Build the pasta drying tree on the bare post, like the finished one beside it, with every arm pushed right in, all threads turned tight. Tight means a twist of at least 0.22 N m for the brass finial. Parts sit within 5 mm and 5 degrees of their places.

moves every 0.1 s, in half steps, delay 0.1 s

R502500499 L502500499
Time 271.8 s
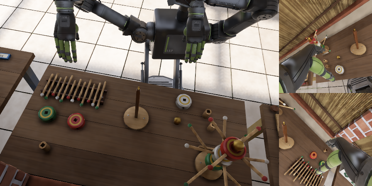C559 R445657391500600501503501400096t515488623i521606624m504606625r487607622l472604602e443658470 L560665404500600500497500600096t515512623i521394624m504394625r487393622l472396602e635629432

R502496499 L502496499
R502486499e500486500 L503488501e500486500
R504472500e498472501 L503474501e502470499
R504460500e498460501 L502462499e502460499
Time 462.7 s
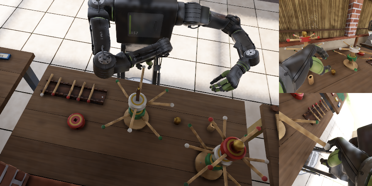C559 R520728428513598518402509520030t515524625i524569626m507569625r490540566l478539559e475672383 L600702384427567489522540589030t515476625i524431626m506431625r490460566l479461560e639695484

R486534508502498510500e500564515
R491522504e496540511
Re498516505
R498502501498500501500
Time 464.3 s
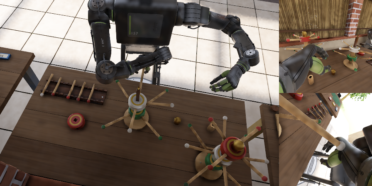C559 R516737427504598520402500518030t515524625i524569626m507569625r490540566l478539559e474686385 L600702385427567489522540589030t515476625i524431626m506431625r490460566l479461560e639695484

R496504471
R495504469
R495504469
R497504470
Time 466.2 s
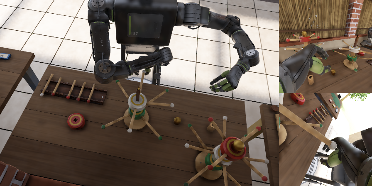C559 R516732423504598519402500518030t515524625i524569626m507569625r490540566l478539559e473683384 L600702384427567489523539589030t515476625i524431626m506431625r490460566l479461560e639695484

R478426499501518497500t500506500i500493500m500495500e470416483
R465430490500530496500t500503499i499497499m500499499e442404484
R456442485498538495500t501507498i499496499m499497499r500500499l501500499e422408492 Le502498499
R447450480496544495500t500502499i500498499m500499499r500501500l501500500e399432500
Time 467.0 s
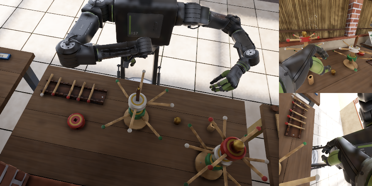C559 R498708416518598509427507568004t516539622i523557624m506560624r490540564l479539557e442655384 L600702385427567489523539589030t515476625i524431626m506431625r490460566l479461560e639695484

R422498469501558502500t499492503i501505502m500503502r500500502l500500502
R421510470503560503500i501506502m500504502r500500502l500499502e386506567
R416520470503560503500i501505501l500500502
R412528472503558503500r500500502l500500502
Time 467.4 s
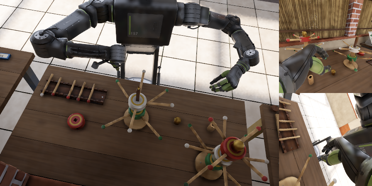C559 R481708409519598502464505593011t515534624i524561626m506561625r490540564l478539558e415656396 L600702384427567489522539589030t515476625i524431626m506431625r490460566l479461560e639695484

R411534473505558502500
R411542474505560502500
R410548477507560501500
R408552481507560501500
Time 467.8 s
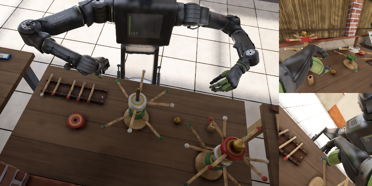C559 R461716403518598498509500600014t515533625i524561625m506561625r490540566l478539560e395662417 L599702384427567489522539589030t515476625i524431626m506431625r490460566l479461560e639695484

R407554483504558500500
R405556490504558500500
R405556495505560502500
R403558498505560502500
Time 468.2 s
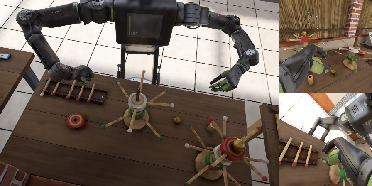C559 R440728401516599495552496585014t515533625i524561625m506561625r490540566l478539560e385666438 L599702385427567489523539589030t515476625i524431626m506431625r490460566l479461560e639695484

R402556503503560503500
R404552511504558505500
R405550517504558505500
R404546522505560506500
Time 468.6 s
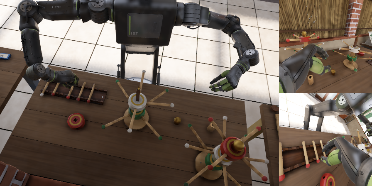C559 R418740403511599493585494553014t515533625i524561625m506561625r490540566l478539560e382666454 L599702385427567489523539589030t515476625i524431626m506431625r490460566l479461560e639695484

R404542526506558508500
R406536534507558510500
R409530537507556510500
R416522538509550509500
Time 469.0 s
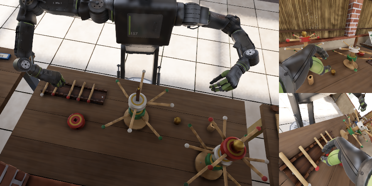C559 R397749410502600495599499511014t515533625i524561625m506561625r490540566l478539560e382663466 L599702385427567489523539589030t515476625i524431626m506431625r490460566l479461560e639695484

R431516536509542509500e502494534
R456510524505528506500
R477504513502514504500
R491502504502506504500
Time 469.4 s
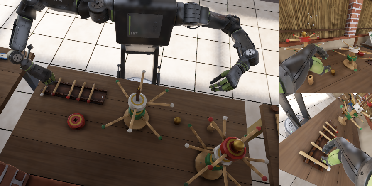C559 R384752417496600500599504483014t515533625i524561625m506561625r490540566l478539560e383661473 L599702385427567489523539589030t515476625i524431626m506431625r490460566l479461560e639695484

R498500501
hold
hold
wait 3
R503502497
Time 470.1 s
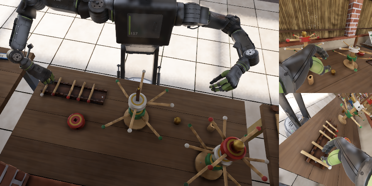C559 R383752417494600501598506482014t515533625i524561625m506561625r490540566l478539560e383661473 L599702385427567489523539589030t515476625i524431626m506431625r490460566l479461560e639695484

hold
hold
hold
R496504500
R487508501
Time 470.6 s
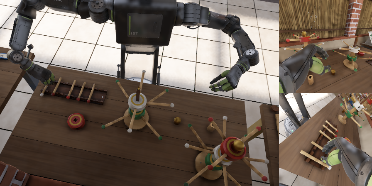C559 R383752417494600501598506482014t515533625i524561625m506561625r490540566l478539560e383661473 L599702385427567489523539589030t515476625i524431626m506431625r490460566l479461560e639695484

R479514503
R475520503501500497500
R483524501
R492526501500500500500
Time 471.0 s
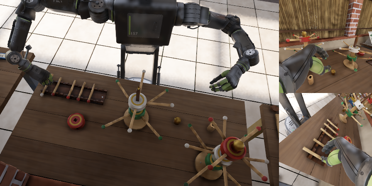C559 R379755417495600501598505482014t515533625i524561625m506561625r490540566l478539560e382662470 L599702385427567489523539589030t515476625i524431626m506431625r490460566l479461560e639695484

R498528501
R500526500
R500518500
R502510499
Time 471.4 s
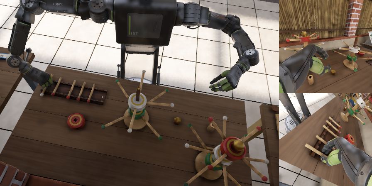C559 R378761418495600501598505482014t515533625i524561625m506561625r490540566l478539560e382663466 L599702385427567489523539589030t515476625i524431626m506431625r490460566l479461560e639695484

R502506499
hold
hold
Rt500506500i500495500m500495500
hold
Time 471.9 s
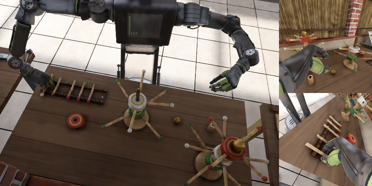C559 R378762418495600501598505482014t515533625i524561625m506561625r490540566l478539560e382664465 L599702385427567489523539589030t515476625i524431626m506431625r490460566l479461560e639695484

Rt500502500i500495500m500495500
Rt500504499i500499500m500499500
Rt500509497i499497499m500498498r500500499l501500499
Rt501514495i499496498m499496497r500500497l501500497
